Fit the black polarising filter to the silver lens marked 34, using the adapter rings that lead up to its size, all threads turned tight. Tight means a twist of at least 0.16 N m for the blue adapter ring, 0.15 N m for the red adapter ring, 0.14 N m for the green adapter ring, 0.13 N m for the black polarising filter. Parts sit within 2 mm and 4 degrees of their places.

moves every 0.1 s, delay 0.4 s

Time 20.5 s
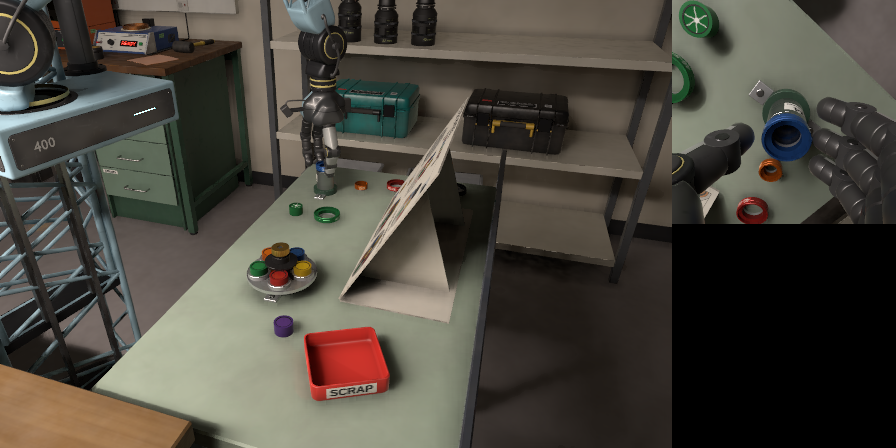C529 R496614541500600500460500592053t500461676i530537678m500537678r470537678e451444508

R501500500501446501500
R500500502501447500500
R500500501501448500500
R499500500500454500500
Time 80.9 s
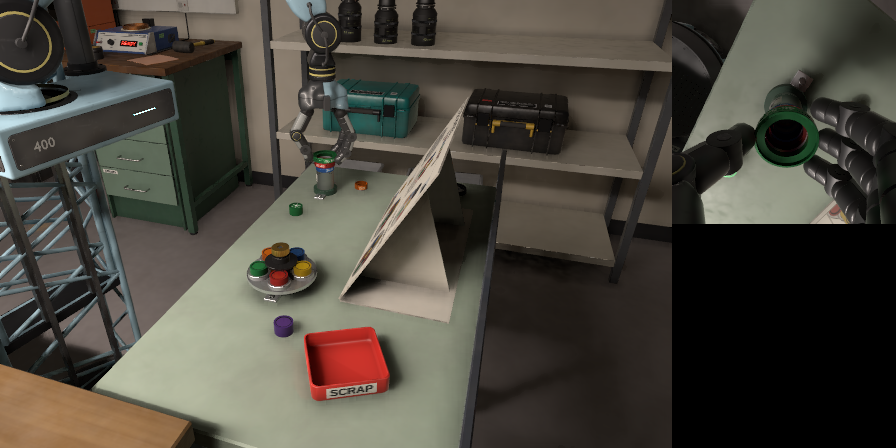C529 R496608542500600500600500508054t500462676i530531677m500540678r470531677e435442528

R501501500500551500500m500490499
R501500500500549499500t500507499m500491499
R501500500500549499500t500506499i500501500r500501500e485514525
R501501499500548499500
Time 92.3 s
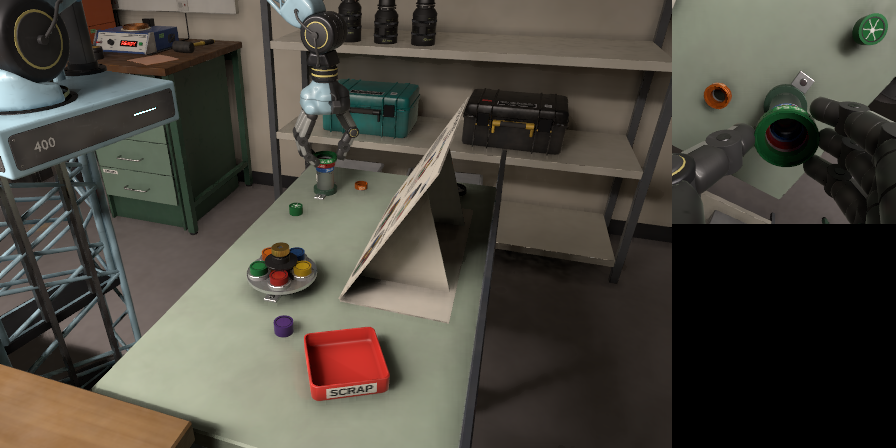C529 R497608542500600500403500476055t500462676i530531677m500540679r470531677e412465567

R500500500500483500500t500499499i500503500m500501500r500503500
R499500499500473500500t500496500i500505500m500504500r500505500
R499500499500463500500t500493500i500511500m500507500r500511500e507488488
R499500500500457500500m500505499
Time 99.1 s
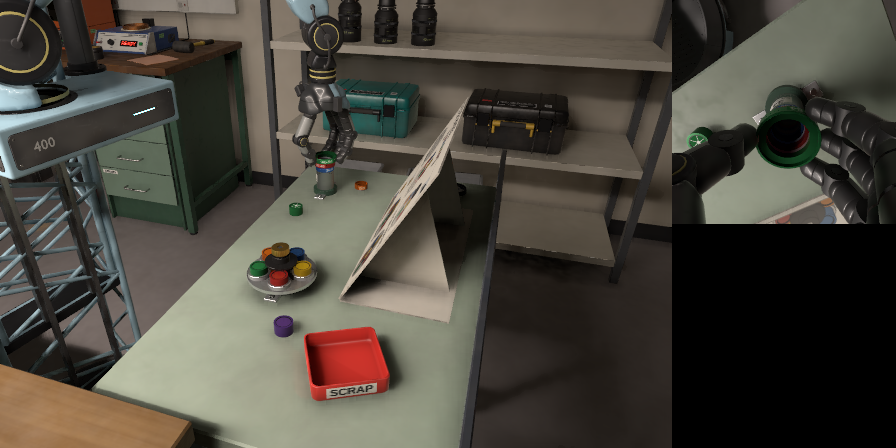C529 R495609541499600500586500552053t500465675i530527676m500541678r470527676e439441523

R501499501499551499500e483510528
R502499500499550500500
R502499500500550499500
R502499499500550499500e484512525
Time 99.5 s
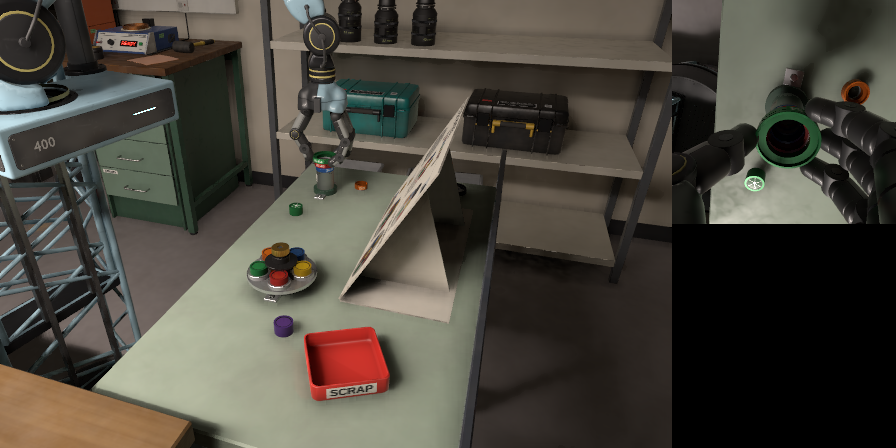C529 R495609542500600500596500473053t500465675i530527676m500541678r470527676e433443533

R502498499499549499500
R502499499499548500500
R501498499500547500500
R501498498499546499500e486514521
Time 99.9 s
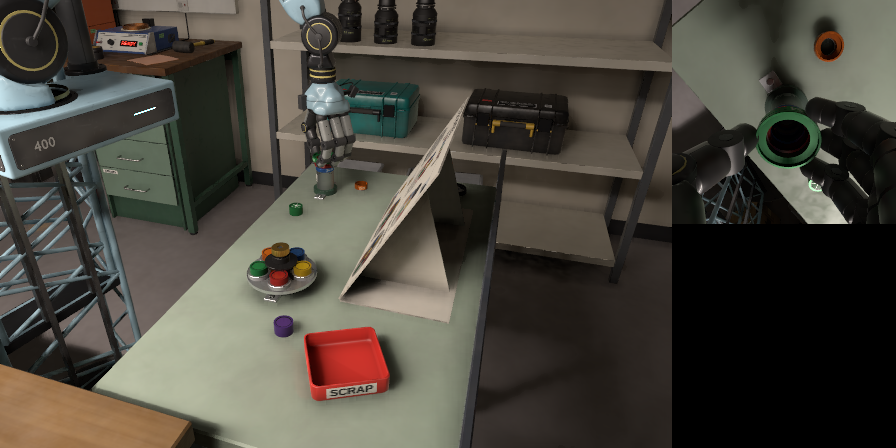C529 R496609542500600501551501414053t500465675i530527676m500541678r470527676e426447544

R501498498499545499500
R499499499499545500500e487516520
R499499498500546500500t500520495i500500501r500492498
R498500500500546500500t500519495i500499500r500490497e487517519
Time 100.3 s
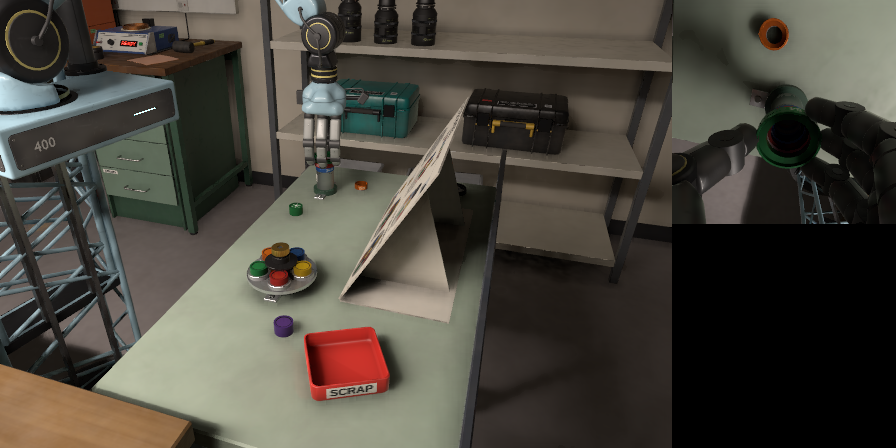C529 R497609543500600501481501402053t500465675i530526676m500541678r470528677e421453553

R499500499500542500500
R499500499499536500500i500498499r500493498
R499501500500525500500
R498501501500512500500
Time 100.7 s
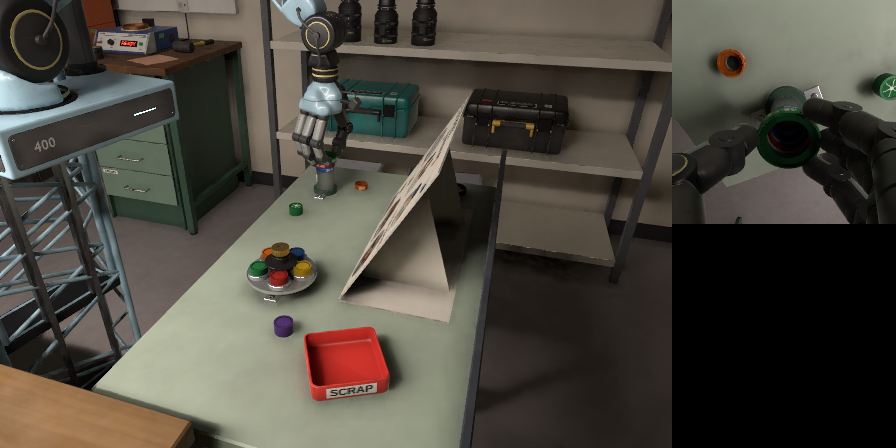C529 R497608542500600500424500436053t500465675i530525676m500541679r470529677e416460561

hold
Ri500501501r500491498
hold
R498500502500502500500t500510498m500489498r500495499
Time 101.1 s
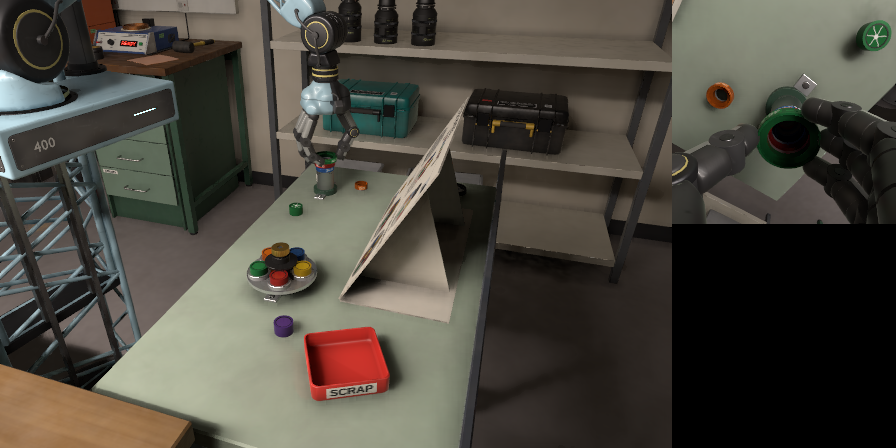C529 R497608541500600500403500474053t500465675i530523675m500541678r470530677e412465566

R498500502500503500500t500499500i500499499m500499500r500500501
R499501502500504500500i500500499m500501500r500501500
Rr500501500
R499500501t500500499i500501500m500501500r500501500
Rt500499500i500502500r500502500
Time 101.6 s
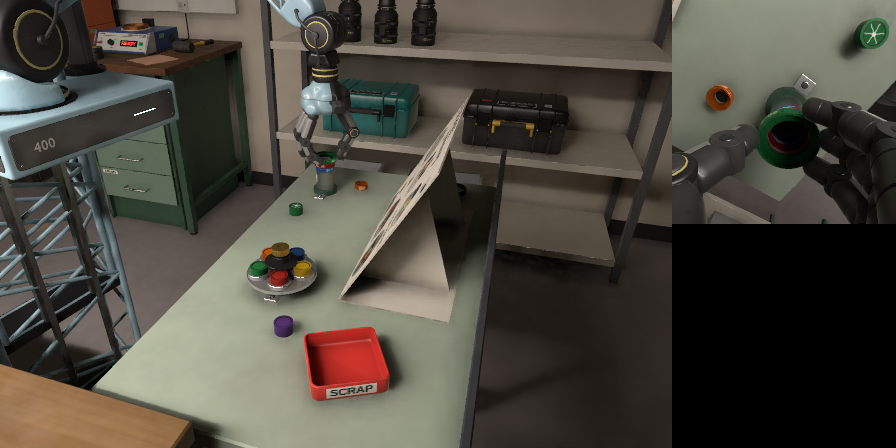C529 R497608541500600500403500476053t500465675i530524676m500542679r470530677e412465567

R499495502500493501500t500495500i500507501m500504500r500506500e498496499
R499487502500481501500t500490500i500518501m500508499r500511500e498488493
R501477501500467500500t500486500i500522502m500510499r500513500e498477485
R505467500500456500500i500520502m500508500r500512501e499469477
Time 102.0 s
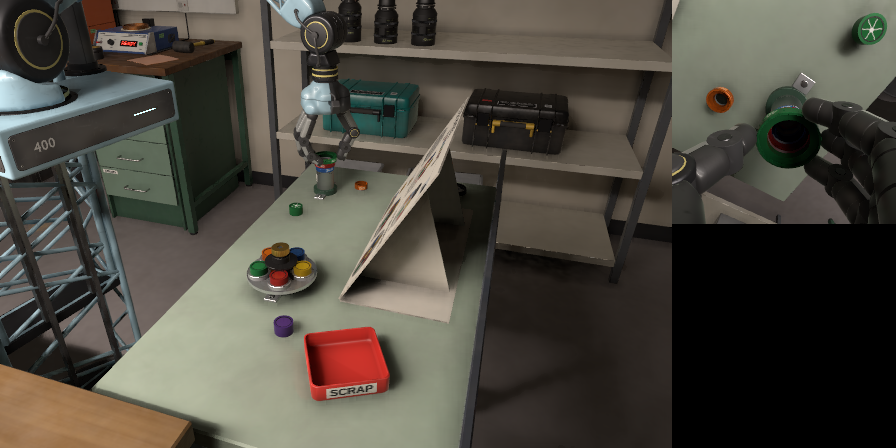C529 R497608541500600500402500479057t500463676i530524675m500544679r470532677e412465567

R515464501500451501500t500494500i500510501m500504500e505470474
R530469503500450501500m500501500e517481475
R543478505500450501500m500498500e528492477
R552489506500450501500m500497500e538503480
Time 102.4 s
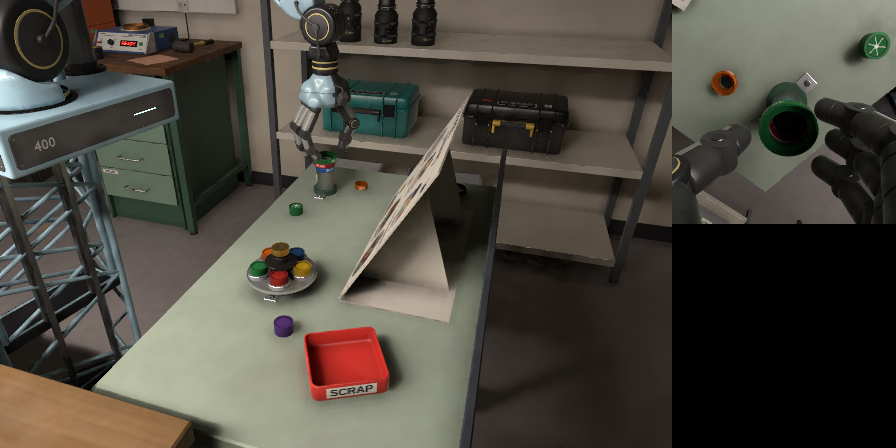C529 R497603542500600500411500454072t500456675i530539677m500550678r470541677e411460564

R556496507500451501500m500497500e544511481
R557500507501452501500m500497500e546515481
R558500506502452500500m500497500e545517479
R558501504501452500500
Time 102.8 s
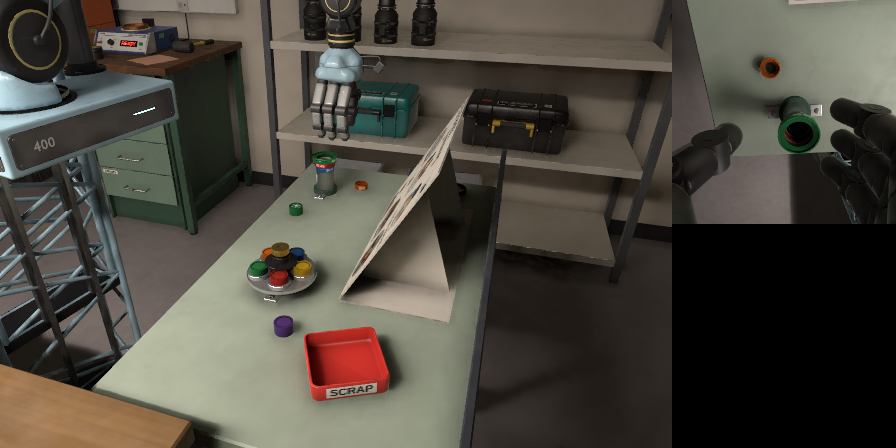C529 R509590544500600500468500405081t500450675i530549678m500554678r470548678e417451553

R558501502501452500500m500498500
R556501498502453500500
R554501494502454500500e542524472
R550503490502458499500e538526474
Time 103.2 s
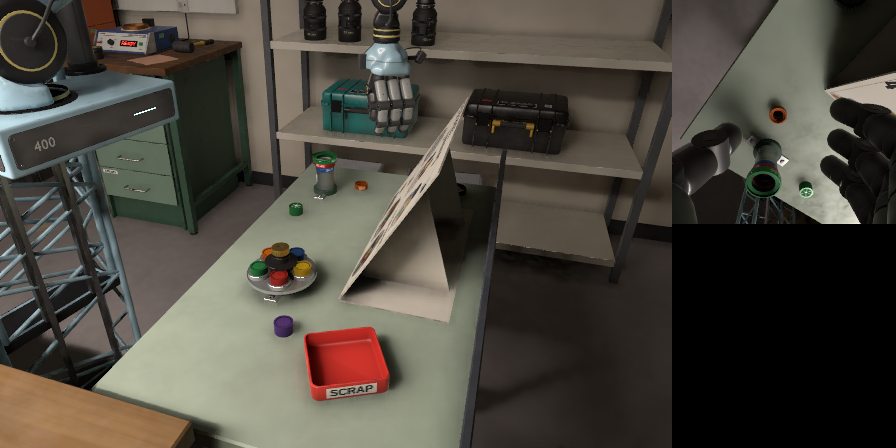C529 R537588547499600499549500413077t500450675i530549678m500550678r470548678e442460543

R542510486501466499500e533527476
R533521484501477499500e528529482
R524537487501490499500e525533488
R515549492e521535494
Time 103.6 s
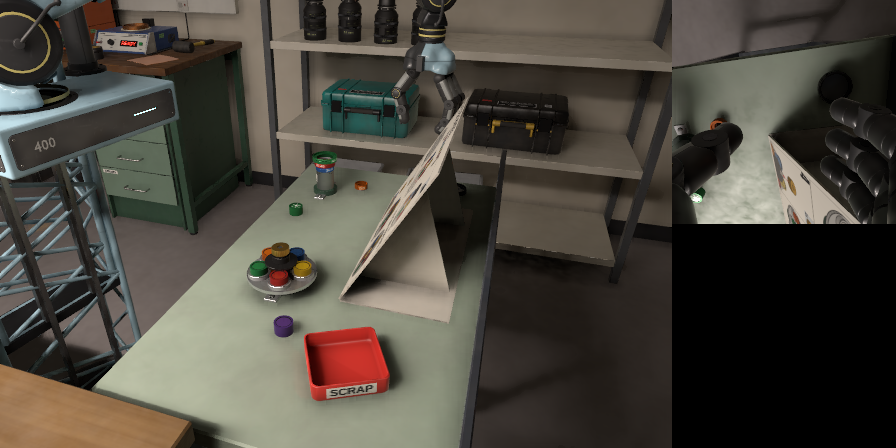C529 R559588546499600499591501459076t500450675i530549678m500549678r470548678e457469534

R508552495e515532498
R503544498e510526501
R500532499
R499519500
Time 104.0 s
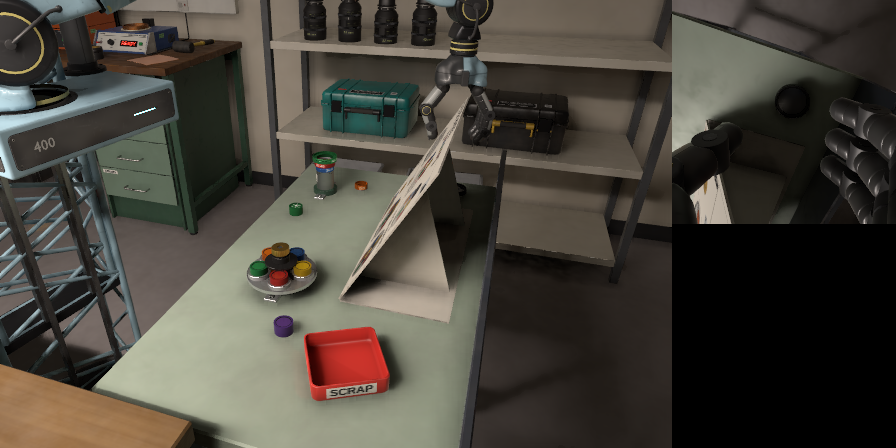C529 R574597540500600499600500494076t500450675i530549678m500549678r470548678e470482526

R499508500
R499502500500500500500
hold
hold
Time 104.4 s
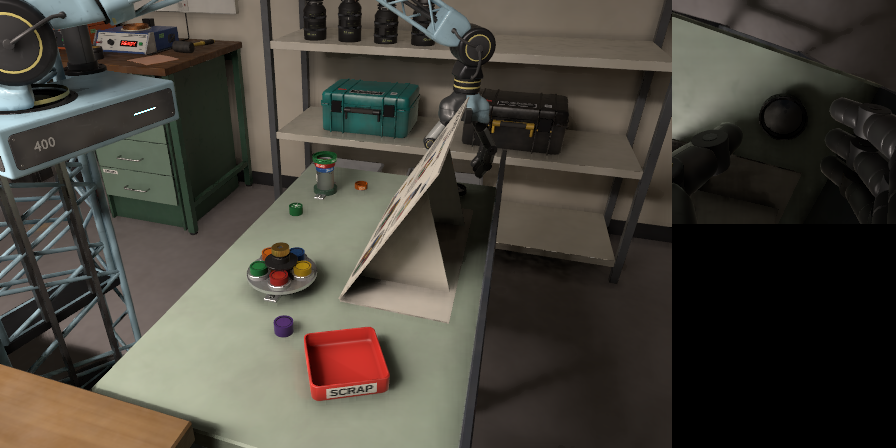C529 R577615539500600500600500494076t500450675i530549678m500549678r470548678e475494526

R499504498t500501500r500499500
R498508497t500504500i500498500m500498500r500498500
R498512497t500501501m500499500r500499500
R498514498m500498500
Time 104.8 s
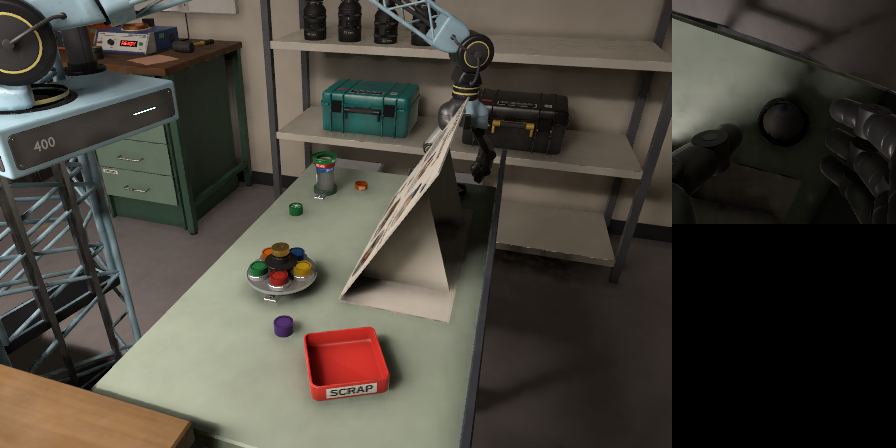C529 R577618539500600500600500494076t500450675i530549678m500549678r470548678e475496526

R498515498t500499500m500499500
R499513499
R499510500
R500507500
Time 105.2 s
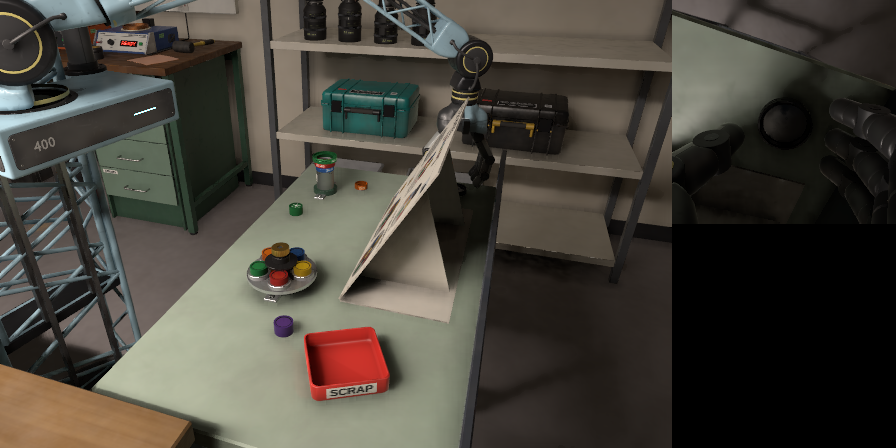C529 R576621538500600500600500494073t500452676i530548678m500548678r470547678e476497525

R500503500
hold
hold
Rt500502500i500498500m500498500r500498500
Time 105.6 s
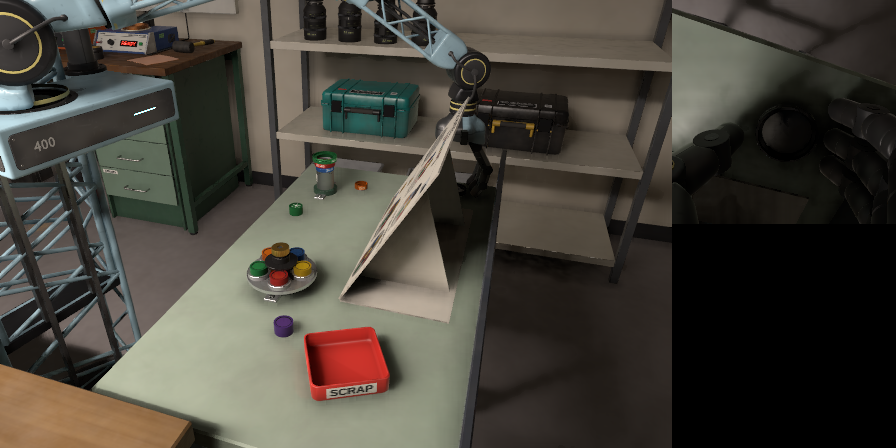C529 R576627538500600500600500494073t500451676i530547678m500547678r470547678e477501525

Rt500505500i500495500m500495500r500495500
Rt500509500i500492500m500491500r500491500
Rt500511500i500489500m500489500r500489500
Rt500502500i500499500m500499500r500499500
Rt500505499i500497500m500497499r500498499
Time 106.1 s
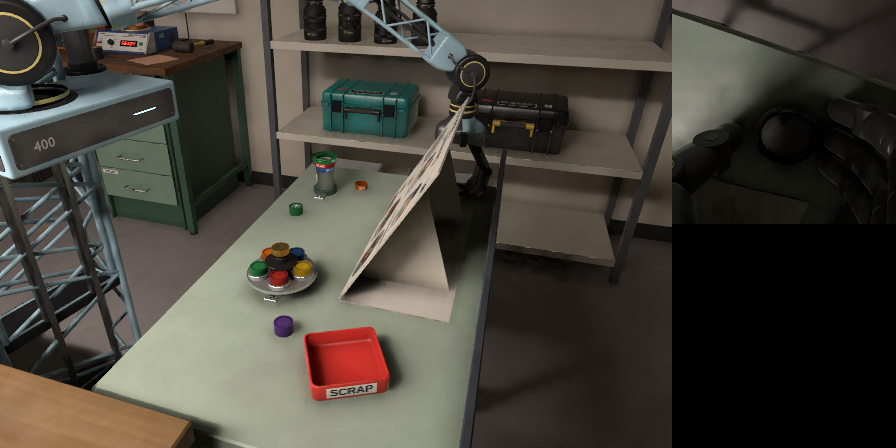C529 R576627538500600500600500494072t500451676i530546678m500547678r470547678e477500525

Rt500508498i500497499m500496499r500497499
Rt500511498i500494499m500494499r500494499
Rm500494500
R500497500i500496500m500492499r500496500
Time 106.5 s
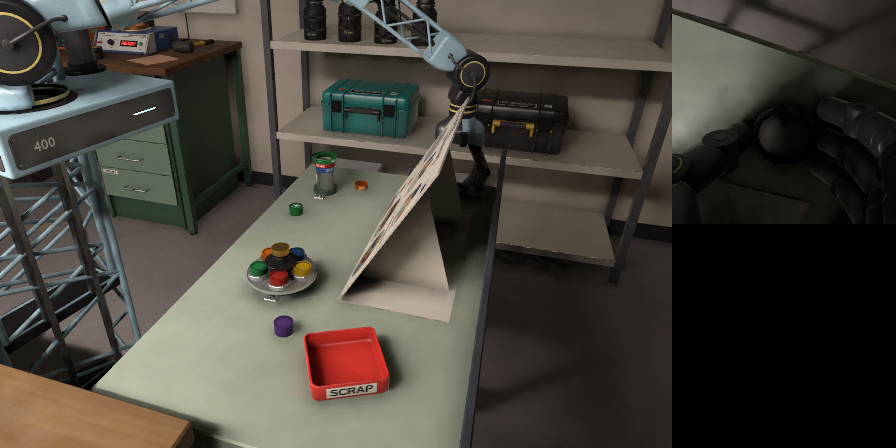C529 R576627538500600500600500494058t500459676i530539678m500540678r470539678e477500525

R500493500m500490499r500497500
R500486500t500507499i500498500m500488498r500497500
R500480499i500498500
R499478499
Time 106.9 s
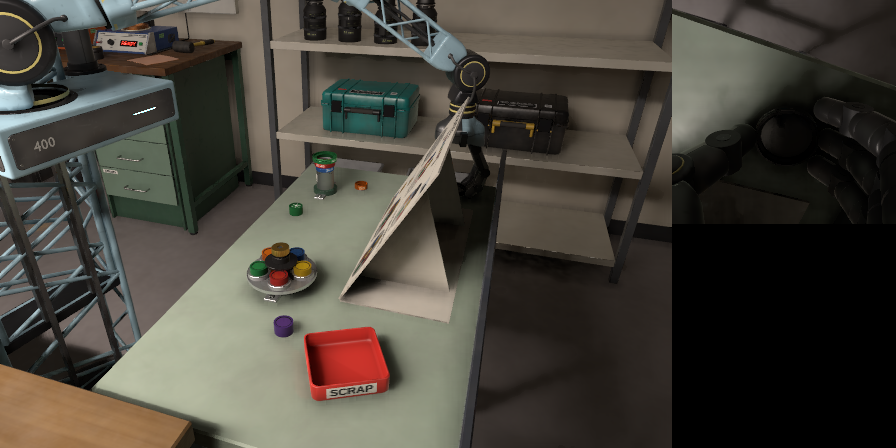C529 R576627538500600500600500494055t500463675i530534677m500541678r470534677e477501525

R499479500
R500484500
R500489500
R500494500
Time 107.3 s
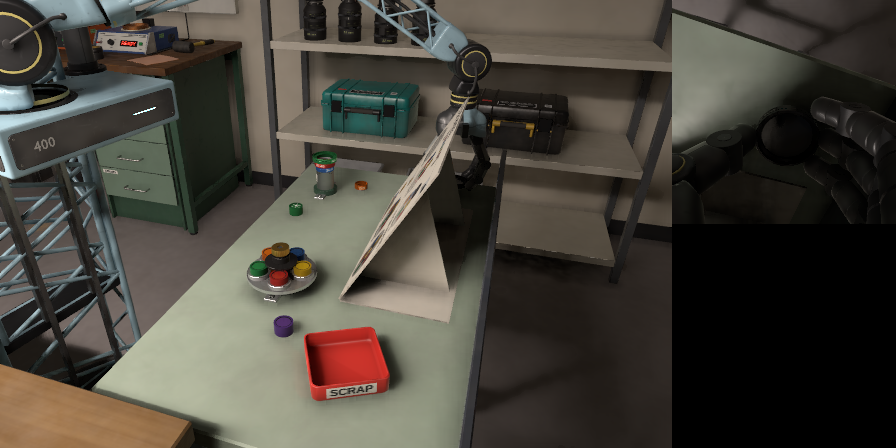C529 R576621538500600500600500494054t500463675i530531677m500541678r470531677e476497525

hold
hold
hold
R500492499e498497502
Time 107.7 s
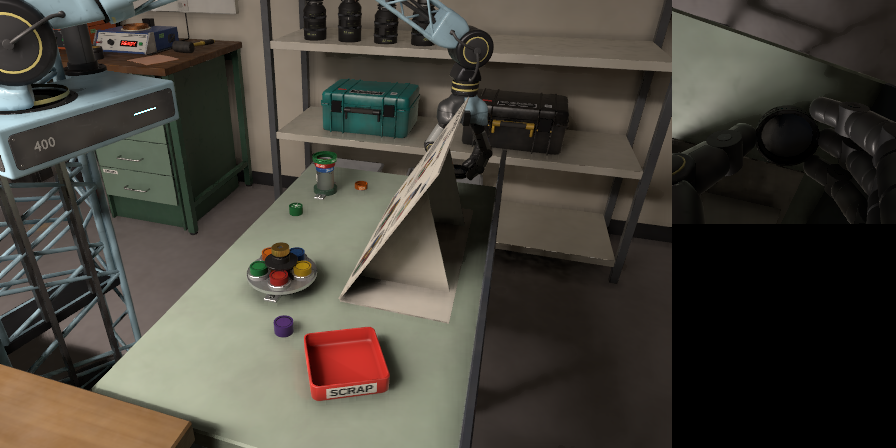C529 R576615538500600500600500494054t500463675i530531677m500541678r470531677e475492525

R500482500500498500500e496491501
R500470501500489500500e494482497
R499463502500477500500e494477494
R497464510501465500500e494477493
R495470518500456501500
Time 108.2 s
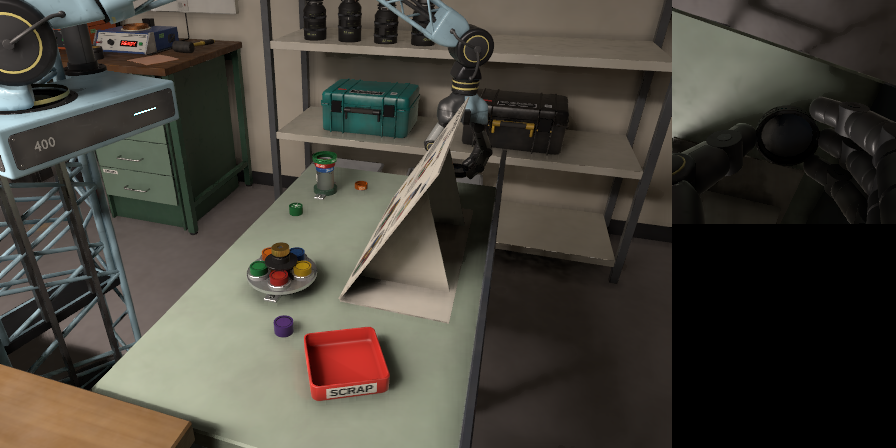C529 R576614538500600500600500494054t500463675i530531677m500541678r470531677e474492525

R492480525500451501500
R488490531500450501500
R480497529500451501500
R472498521500453500500e488478501
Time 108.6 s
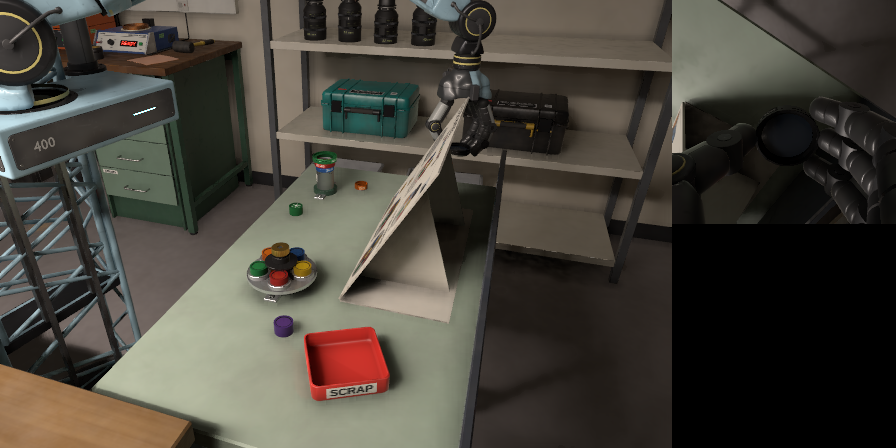C529 R575598541500600500594500535054t500463675i530531677m500541678r470531677e471481522

R464499511501454500500e484470497
R456498503501454501500
R451499498500454501500
R450499493500453501500
